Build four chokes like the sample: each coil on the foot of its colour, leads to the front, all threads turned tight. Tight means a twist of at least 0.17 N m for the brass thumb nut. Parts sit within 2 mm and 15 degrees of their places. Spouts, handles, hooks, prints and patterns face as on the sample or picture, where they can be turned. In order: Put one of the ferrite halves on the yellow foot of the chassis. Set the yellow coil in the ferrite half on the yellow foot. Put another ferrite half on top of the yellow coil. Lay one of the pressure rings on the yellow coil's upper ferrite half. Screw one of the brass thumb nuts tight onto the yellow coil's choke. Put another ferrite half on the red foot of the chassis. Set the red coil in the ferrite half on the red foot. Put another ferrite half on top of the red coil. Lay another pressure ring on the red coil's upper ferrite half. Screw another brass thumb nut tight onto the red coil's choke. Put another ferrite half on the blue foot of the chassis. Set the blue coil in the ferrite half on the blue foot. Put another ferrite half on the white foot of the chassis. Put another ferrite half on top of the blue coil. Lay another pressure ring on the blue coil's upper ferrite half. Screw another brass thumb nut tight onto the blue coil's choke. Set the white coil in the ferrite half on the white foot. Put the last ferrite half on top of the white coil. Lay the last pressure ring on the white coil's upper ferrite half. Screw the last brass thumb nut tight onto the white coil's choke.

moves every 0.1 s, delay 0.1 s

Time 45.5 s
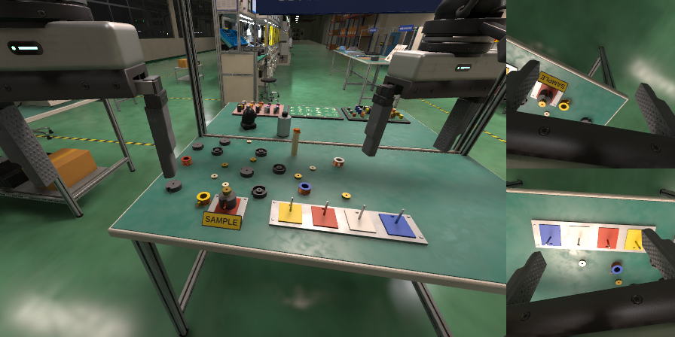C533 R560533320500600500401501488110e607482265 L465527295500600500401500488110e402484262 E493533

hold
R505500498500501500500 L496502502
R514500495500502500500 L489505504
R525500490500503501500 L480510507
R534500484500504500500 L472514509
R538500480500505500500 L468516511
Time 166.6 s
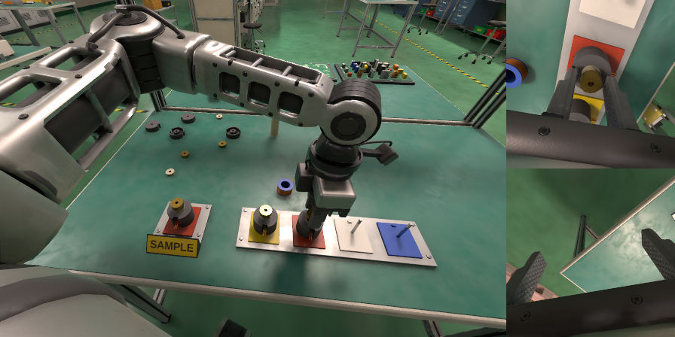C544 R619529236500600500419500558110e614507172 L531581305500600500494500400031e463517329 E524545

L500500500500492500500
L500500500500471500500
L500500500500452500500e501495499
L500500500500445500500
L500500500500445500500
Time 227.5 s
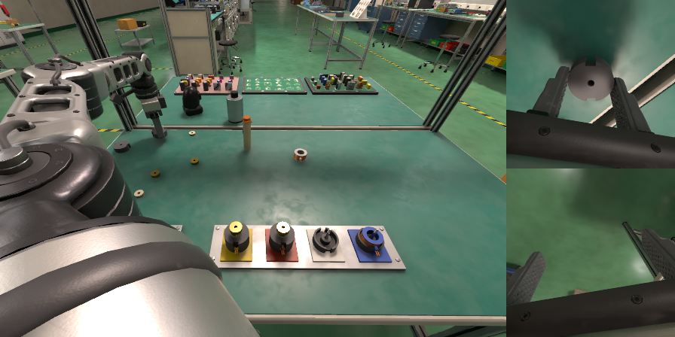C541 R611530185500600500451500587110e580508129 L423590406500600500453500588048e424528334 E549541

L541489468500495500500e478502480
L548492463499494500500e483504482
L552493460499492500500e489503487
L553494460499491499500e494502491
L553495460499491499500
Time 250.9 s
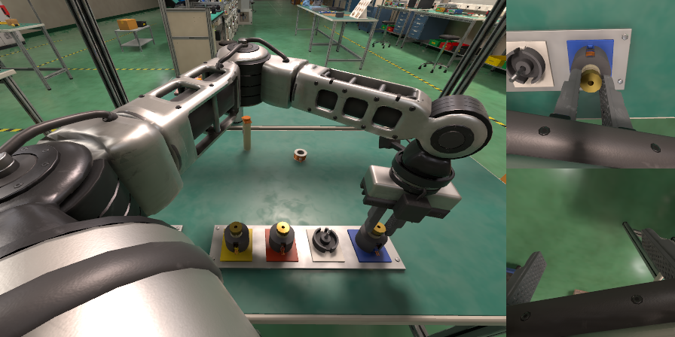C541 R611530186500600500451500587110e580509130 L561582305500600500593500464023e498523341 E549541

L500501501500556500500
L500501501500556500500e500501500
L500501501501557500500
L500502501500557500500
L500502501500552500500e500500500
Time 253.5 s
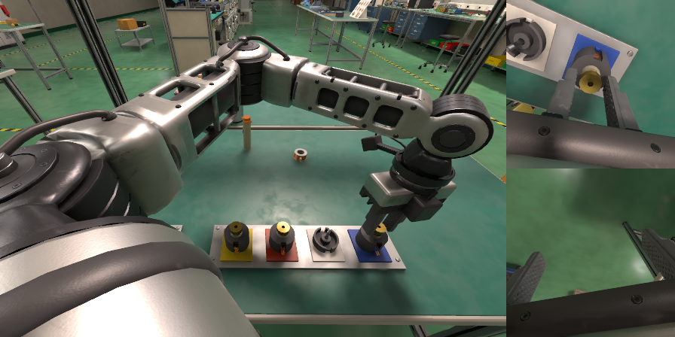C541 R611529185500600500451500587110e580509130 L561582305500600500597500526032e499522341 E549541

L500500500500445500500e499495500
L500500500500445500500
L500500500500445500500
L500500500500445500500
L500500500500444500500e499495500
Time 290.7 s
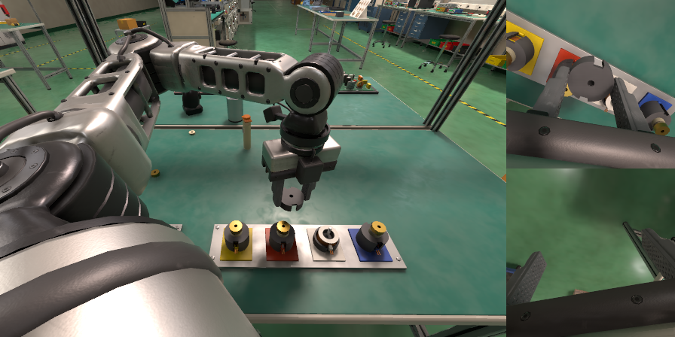C541 R611529185500600500451500587110e579507130 L524573315500600501597500523048e460520348 E549541

L534512480500508499500e543502497
L519513490
L507510497
L501506501
L499502501500500500500
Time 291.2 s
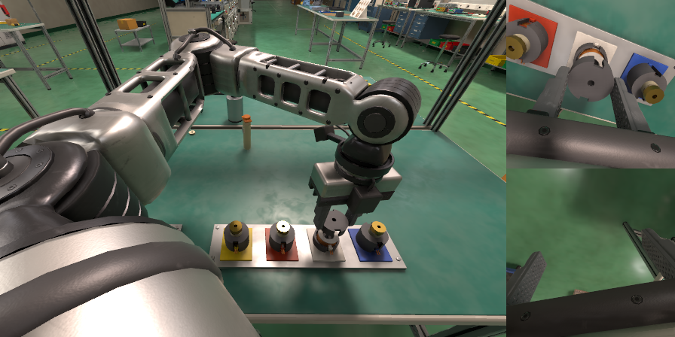C541 R610529185500600500451500587110e579507130 L539577305500600500599500512048e480521347 E549541

hold
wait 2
L500501500
L500502499
L500504498
L500505499500501500500
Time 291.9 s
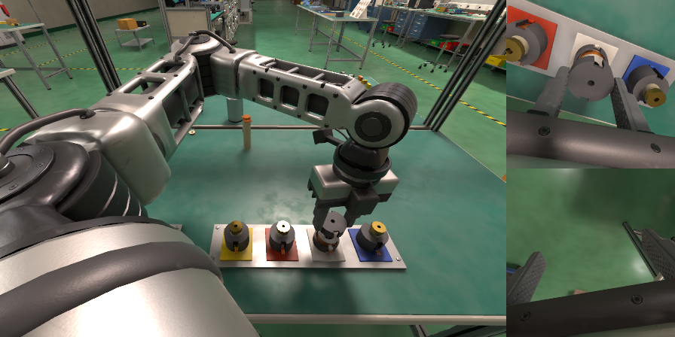C541 R611529185500600500451500587110e579507130 L539578305500600500599500512048e480521347 E549541

L500506500
L500506500
L500505500
L500505500
L500505500
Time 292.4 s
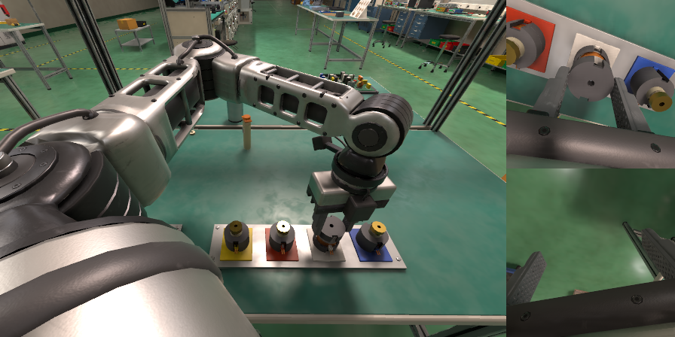C541 R611529185500600500451500587110e579507129 L539581305500600500599500511048e480523347 E549541

L500505500
L500506500
L500506500
L500505500
L500505500
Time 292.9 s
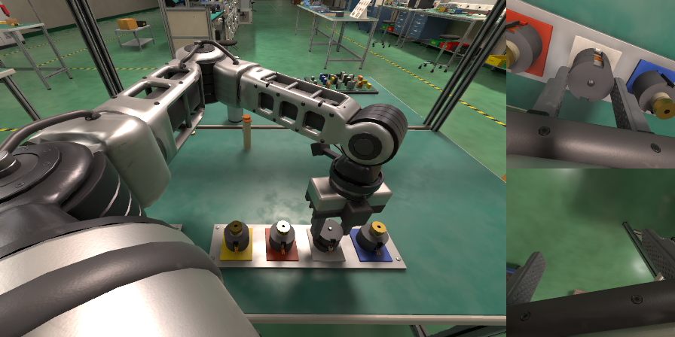C541 R611529185500600500451500587110e579507129 L539585305500600500599500511048e480525347 E549541

L500506500
L500506500
hold
hold
L500501500500500500511
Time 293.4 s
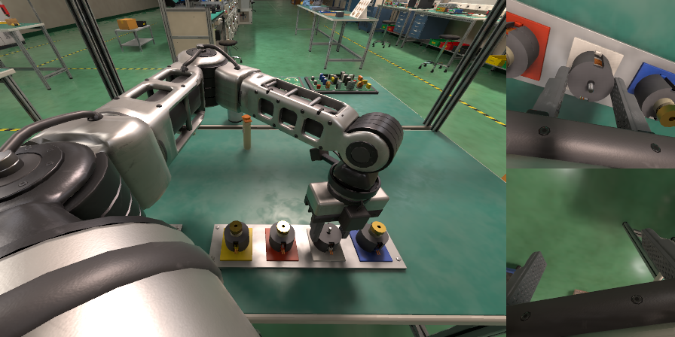C541 R611529185500600500451500587110e579507130 L539587305500600500599500511048e480526347 E549541

hold
L500500500
L500491500
L499481500
L494475504500498500500
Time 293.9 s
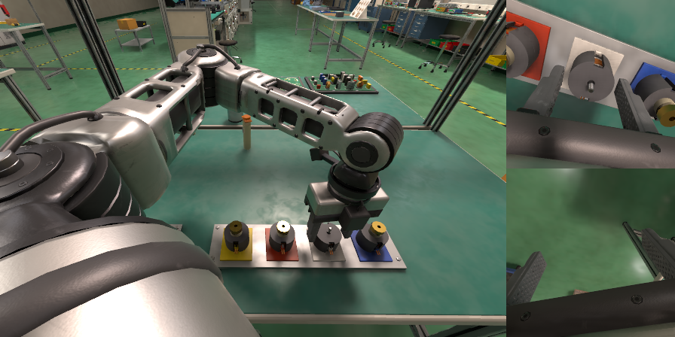C541 R611529185500600500451500587110e579507129 L539586305500600500599500511059e480525347 E549541

L486473510500495500479
L472481521500492500500e459489503
L458491531500488500500
L451498537500485500500
L451501539500483500500
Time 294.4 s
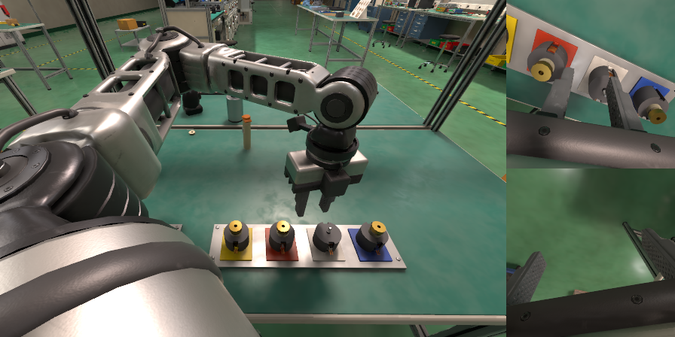C541 R611529186500600500451500587110e579507130 L527575314500600500597500523038e463521348 E549541

L452503540500481501500
L452503542500480501500
L454503543500479500500
L455503544500478500500
L456504546500477501500
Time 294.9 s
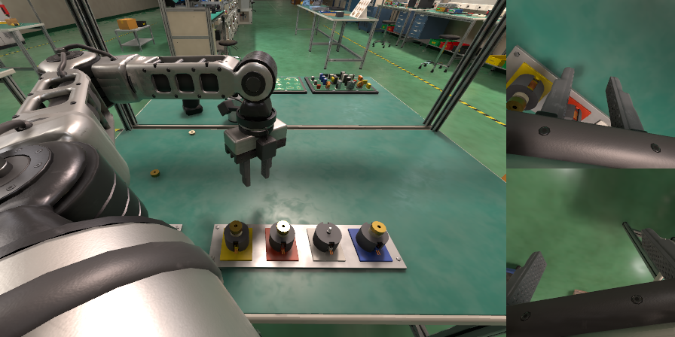C541 R611529185500600500451500587110e579507130 L502576336501600500583499555038e429526338 E549541

L458503547500476501500
L459503548501476501500
L460503549501476501500
L462503550500477500500
L464503551501478500500e499502499
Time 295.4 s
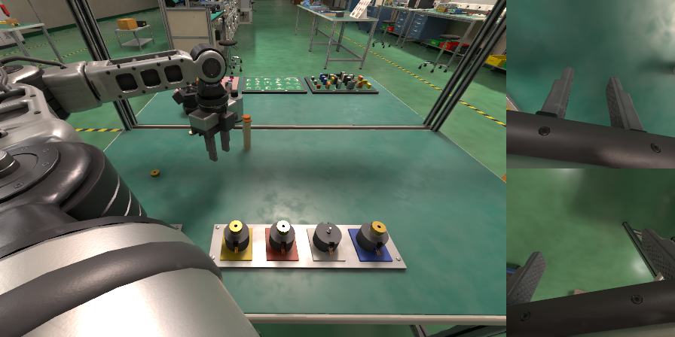C541 R611529185500600500451500587110e579507130 L479578361500600500551500586038e415528327 E549541

L465503552501478500500e505502505
L467503553501479501500
L468502555501480501500
L470503555501482500500
L475504551501485500500e527497521
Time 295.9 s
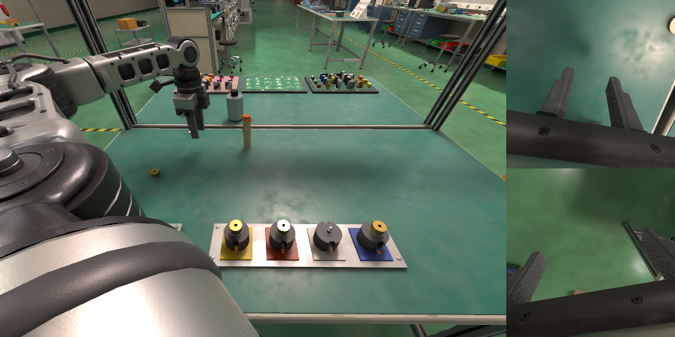C541 R611528185500600500451500587110e579507130 L460579390500600500513500599038e419527330 E549541

L479506545501488500500e532496522
Re500499500 L483508539501491501500e535495522
L488512530501493501500
L494512521501496500500
L498509510501498500500
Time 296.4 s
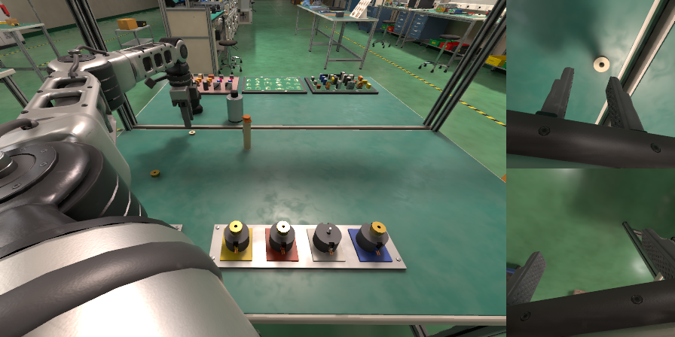C541 R611529186500600500451500587110e579507129 L448584412500600499491501600038e435527341 E549541

hold
hold
hold
hold
hold
L501500501
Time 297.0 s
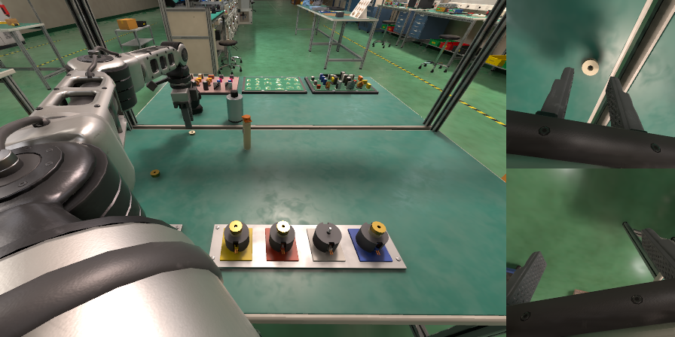C541 R611529185500600500451500587110e579507129 L447586414500600500490500599038e438527342 E549541

hold
hold
L501500500
hold
hold
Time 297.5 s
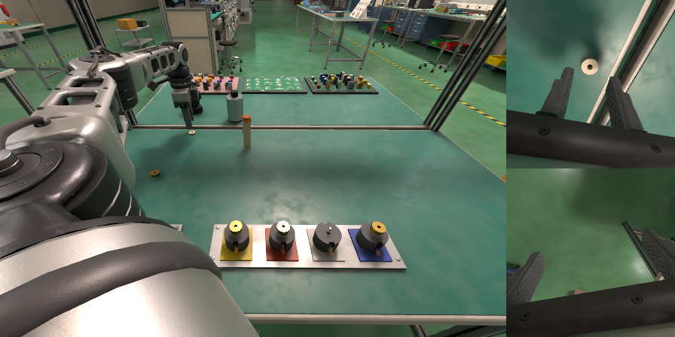C541 R611529185500600500451500587110e579507129 L448586414500600500490500599038e439527343 E549541

L500508500
L500519499
L500523499
L500519500
L500512500
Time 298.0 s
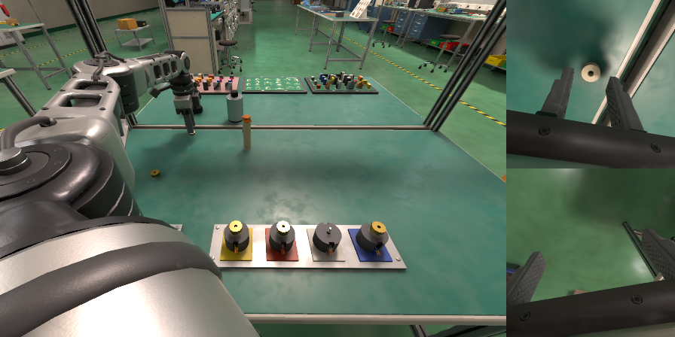C541 R611529185500600500451500587110e579507129 L448591414500600500490500599038e439529343 E549541

L500505500500500500480
L500502500
hold
L501495499
L501485498
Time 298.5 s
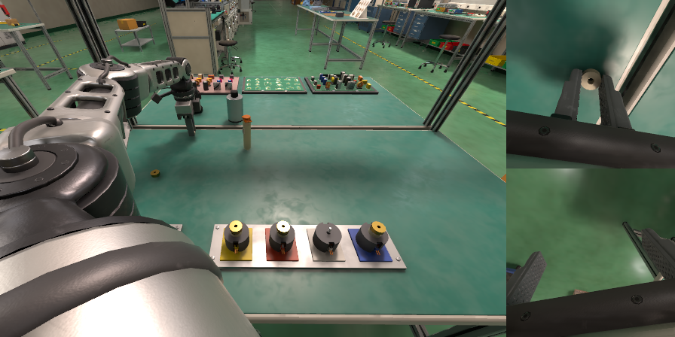C541 R611529185500600500451500587110e579507130 L448596414500600500490500599021e440530343 E549541

L504481489
L510483476
L514485468
L519487460499500500500
L524491451
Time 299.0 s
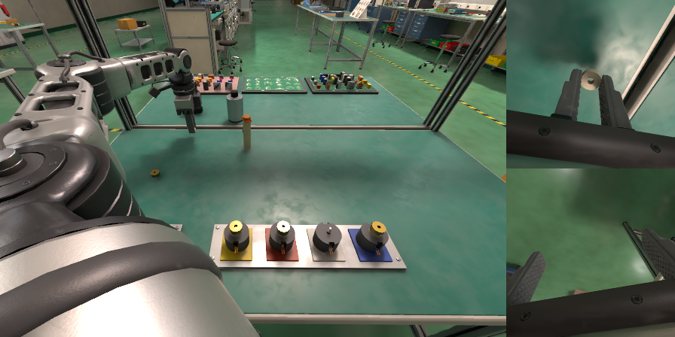C541 R611529185500600500451500587110e579507130 L451588407500600501490499599021e428528337 E549541

L529493446
L532493444e480503482
L534493445e486504487
L535494445e492503491
L537494446e498500497
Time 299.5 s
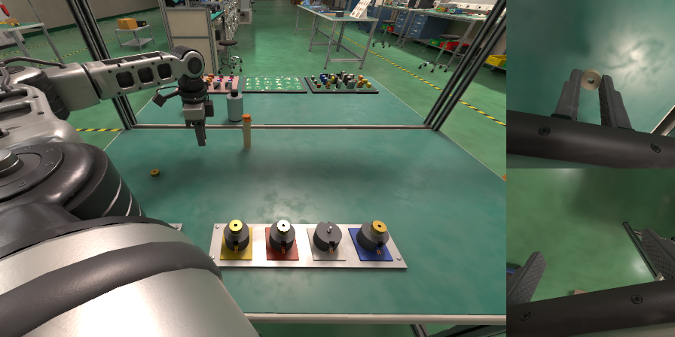C541 R611528185500600500451500587110e579506130 L467582378500600501490499599021e415528327 E549541

L539494448e504499503
L541494449
L542494450
L544494451
L545493453e534494526
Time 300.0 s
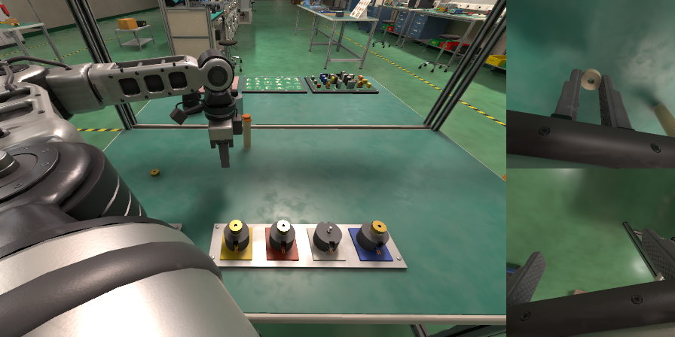C541 R611528185500600500451500587110e579507130 L487579350500600501490499599021e418527330 E549541

Re499499499 L547493454e542490528
L548493456e551488528
L549494458e558488526
L550494459e566488521
L551494460e569489515
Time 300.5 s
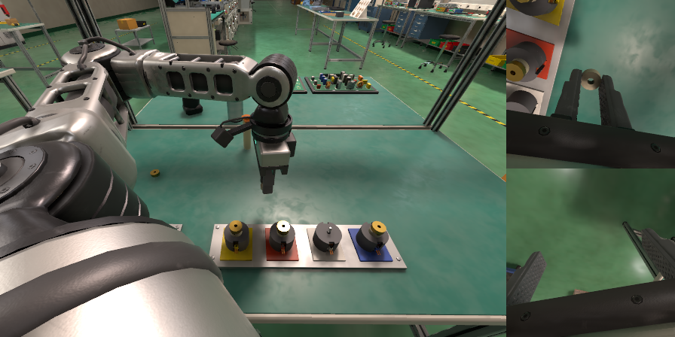C541 R611529186500600500451500587110e579507129 L512576326499600500490500599021e443523344 E549541

L552495462e572490507
L546502467e563494501
L536510475
L522513486
L509511495
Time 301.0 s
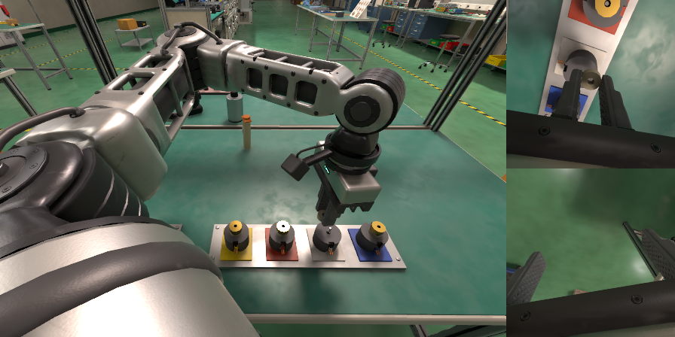C541 R611529185500600500451500587110e579507130 L537576307499600500490500599021e477519347 E549541

L502507500
hold
hold
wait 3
L499500500
hold
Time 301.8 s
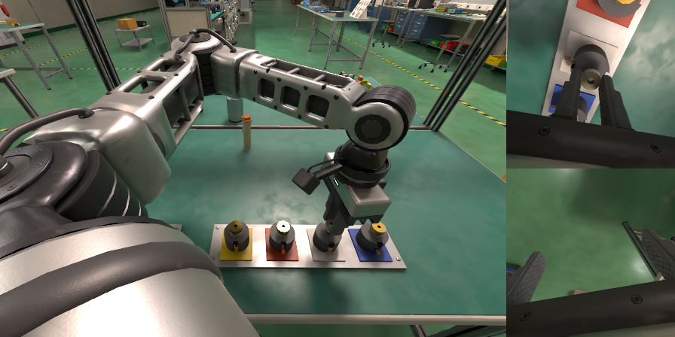C541 R611529185500600500451500587110e579507129 L539579306500600500490500599021e480521347 E549541

hold
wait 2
L501502499
L501504499
L500505500
L500506500
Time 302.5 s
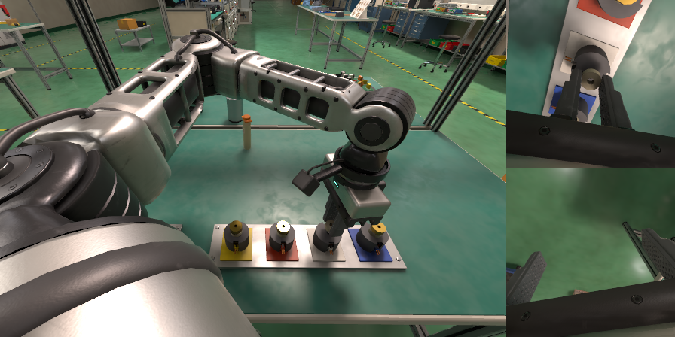C541 R611529185500600500451500587110e579507129 L539580305500600500490500599021e480521347 E549541

L500506500
L500506500
L500506500
L500506500
L500504500
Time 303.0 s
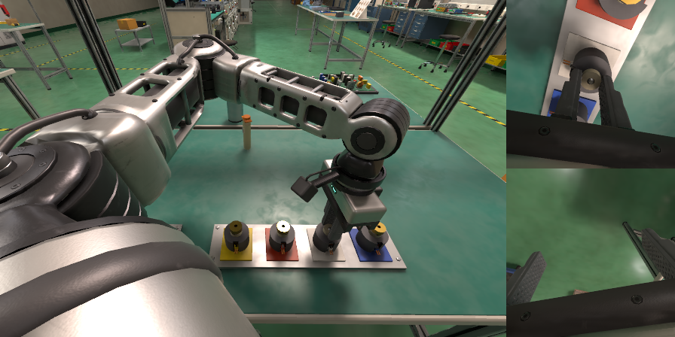C541 R611529185500600500451500587110e579507129 L539583305500600500490500599021e480523347 E549541

L500502500
hold
hold
L500500500
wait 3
L500500500500500500512
hold
hold
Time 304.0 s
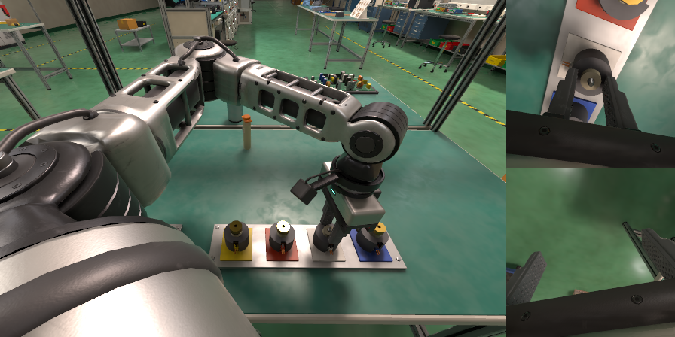C541 R611529185500600500451500587110e579507129 L539584305500600500490500599033e480523347 E549541

hold
L500497500
L500489500
L495482502500500500507
L482479508
L468482516
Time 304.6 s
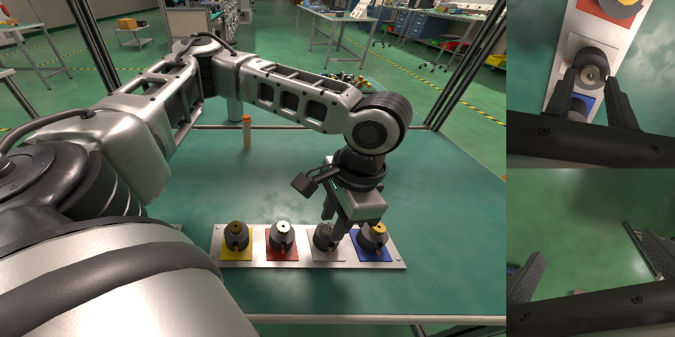C541 R611529185500600500451500587110e579507130 L538580306500600500490500599035e479521347 E549541

L456490523
L448498526
L445502527
L444504527
L444504528
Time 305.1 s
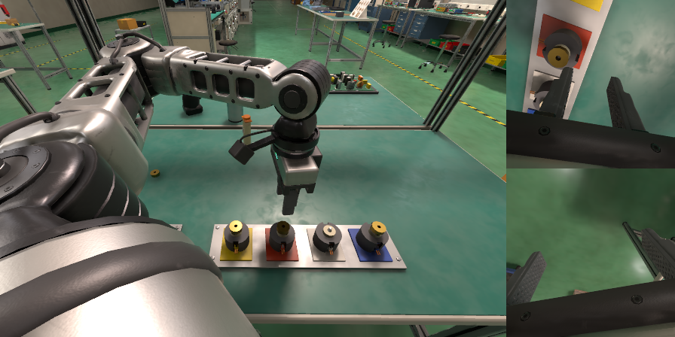C541 R611529185500600500451500587110e579507129 L515575318500600500490501599040e448523346 E549541

L444504528
L444504527
L445504527e447511452
L445504528e455512452
L445504528e465512454
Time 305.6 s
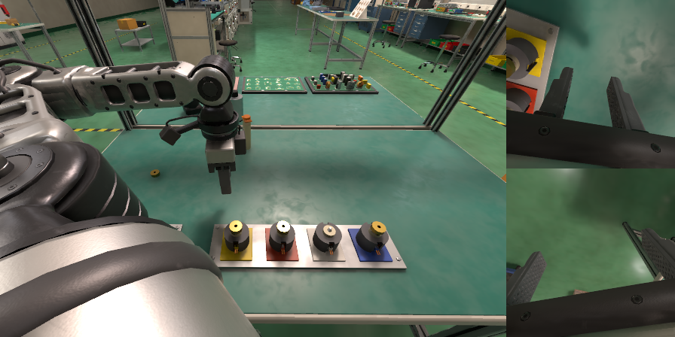C541 R611529185500600500451500587110e579507130 L485577333500600500490500599040e413529325 E549541

L444504528
L444504528
L444504528
L445505528e489504474
L446507528e493505481
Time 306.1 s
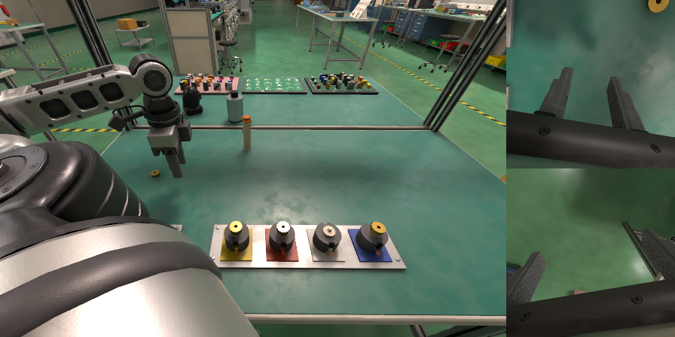C541 R611529185500600500451500587110e579507129 L455580348500600499490501599040e399533303 E549541

L452511525e496503488
L467514517
L482514510
L493509504
hold
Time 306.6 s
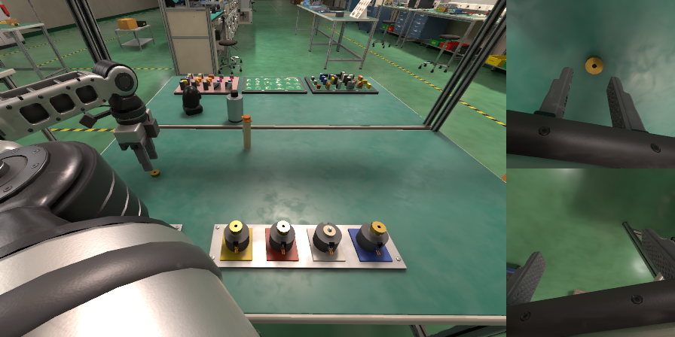C541 R611529185500600500451500587110e579507129 L434585358500600499490501599040e397534297 E549541

hold
hold
hold
L501510501
L501520502
L500522501
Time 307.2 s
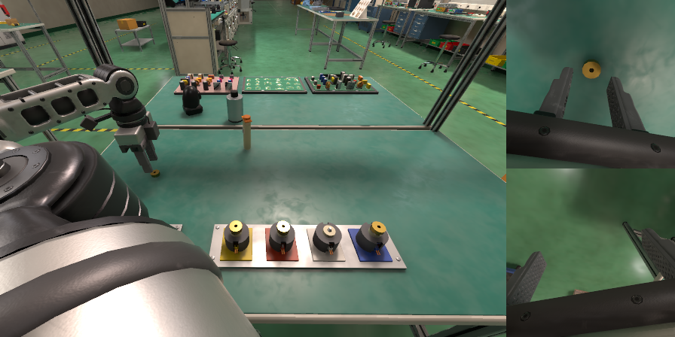C541 R611529185500600500451500587110e579507130 L434588358500600500490500599040e397534297 E549541

L500516500
L500509500
L500504500501500500473
L500501500
hold
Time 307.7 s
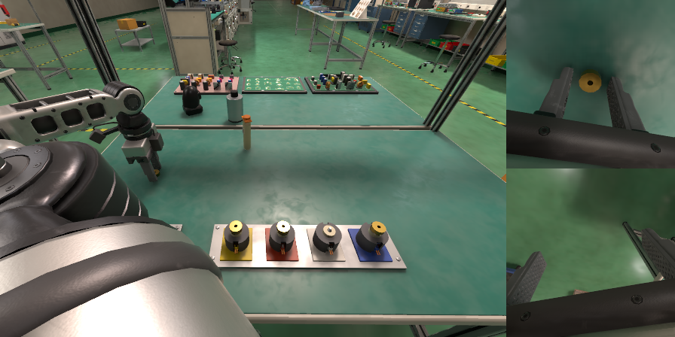C541 R611529185500600500451500587110e579507129 L434595359500600500490500599038e397534297 E549541

hold
L501498500
L502490499499499500500e500503500
L506481497499497500500
L523476489500491500500
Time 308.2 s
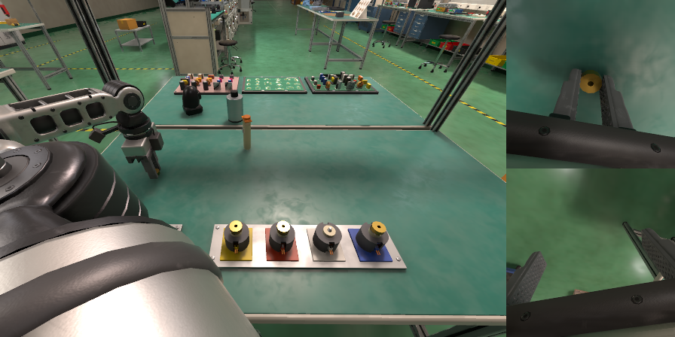C541 R611529186500600500451500587110e579507129 L434593359500600500489500599023e397534297 E549541

L540477480500484500500
L552482474500478500500e504500513
L557488472500474499500e509501522
L559491471500471499500e513497530
L558491470499469500500e519496538
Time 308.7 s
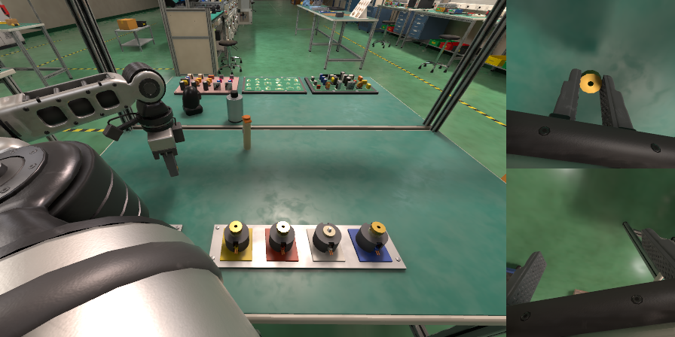C541 R611529185500600500451500587110e579507129 L455583348500600501459499591023e399534303 E549541

L558491470499467500500e525492544
L559491471500465499500e533490548
L560492471500464499500
L560491471499464499500
L560491470499465499500
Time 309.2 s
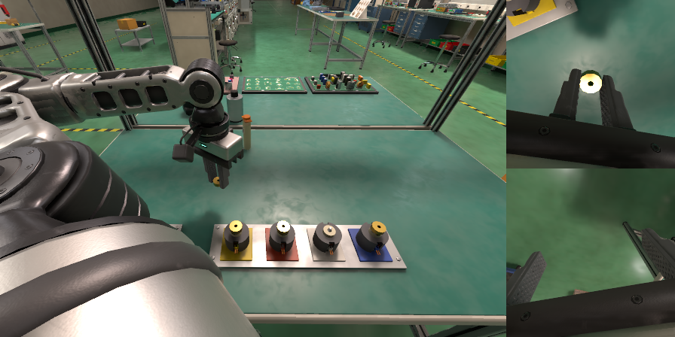C541 R611529185500600500451500587110e579507129 L486578332499600501414499551023e415529327 E549541

L560491470500466499500
L560491471500467499500e575481532
L560492471499469499500e577480522
L560493471499472499500e577481512
L558497471500475499500e574487504
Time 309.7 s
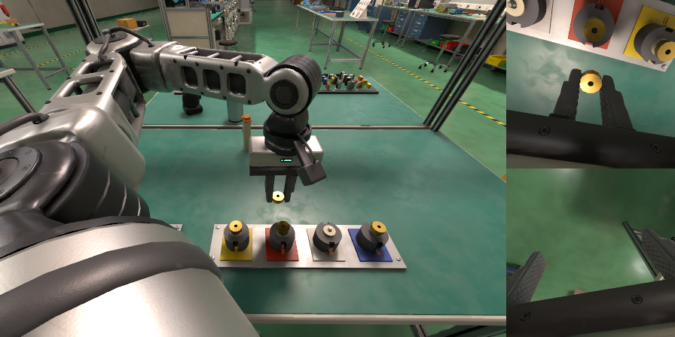C541 R610529185500600500451500587110e579507129 L518573316499600501400499492023e453520346 E549541

L547506477500481499500
L533515484499487499500
L517516492499493499500
L507511498
hold
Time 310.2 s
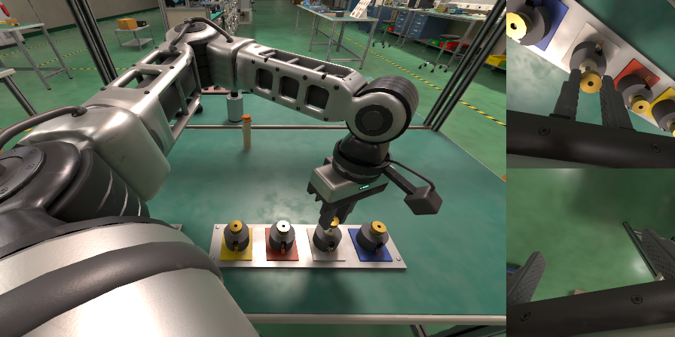C541 R610529185500600500451500587110e579507130 L538577305499600500407499462023e479517347 E549541

hold
hold
L500501501
L500503501
L500504501
L500504500
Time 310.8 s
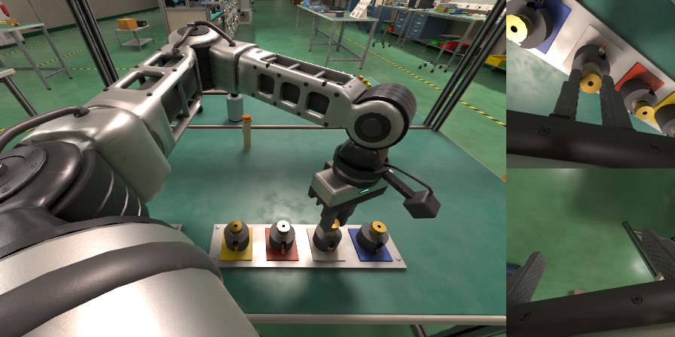C541 R611529185500600500451500587110e579507130 L539579306500600500407500462023e480518347 E549541

L500505500
L500505500
L500503501
L500502501
hold
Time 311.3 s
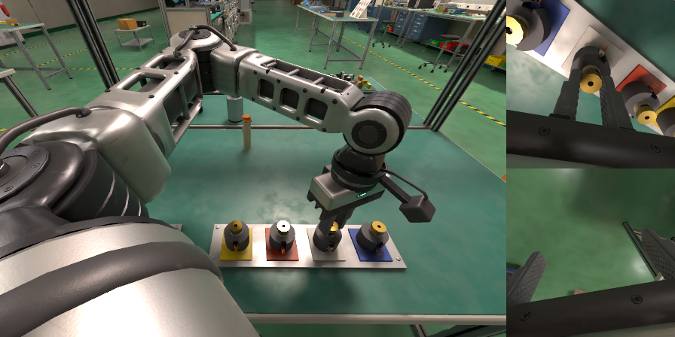C541 R611529185500600500451500587110e579507130 L539581306500600500407500462023e480519347 E549541

L500500500
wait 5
L500500501500523500500
L500500501500546500500
L501500500501555500500
L501500500501556500500e500500501
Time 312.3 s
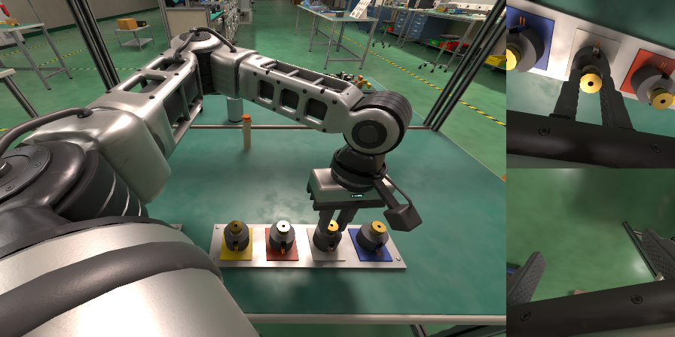C541 R611529185500600500451500587110e579507130 L539581306500600500400500504023e480520347 E549541

L500500500500557500500
L500500500500557500500
L500500500500556500500e500501500
L500500500500556500500
L500500500500556500500
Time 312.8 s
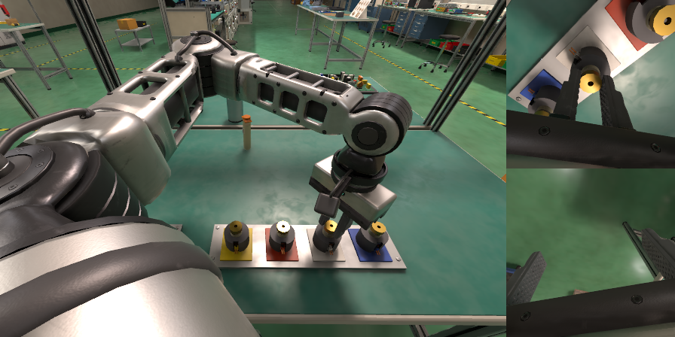C541 R611529186500600500451500587110e579507129 L539581305500600500454500589023e480521347 E549541

L500500500500556500500e500501500
L500500499500557500500
L500500499500557500500
L500500500500556500500e500501500
L499500500500556500500
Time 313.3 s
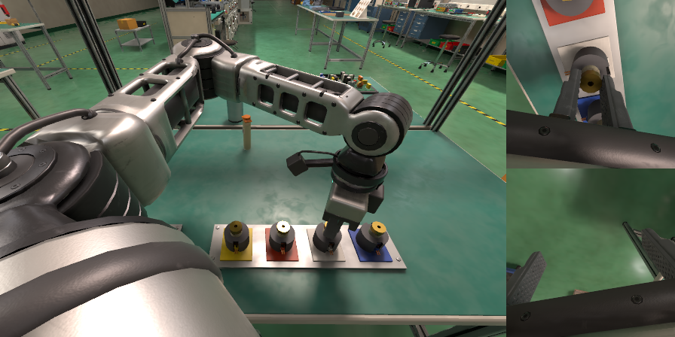C541 R611529185500600500451500587110e579507129 L539581305500600500553500585023e480522347 E549541

L499500500500557500500
L499500500500557500500e499500500
L499501500500556500500
L499501500500556500500
L499501500500557500500e500501500
